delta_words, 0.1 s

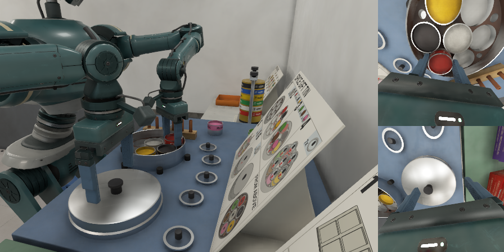R -141 254 397, -1 100 0, -26 0 -97, 110. L -51 313 703, 0 100 0, -57 0 82, 56. Base. Camera 365, 0 36 93, 100 0 0

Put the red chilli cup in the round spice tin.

R right 0 L down 7 close 10 B500500500
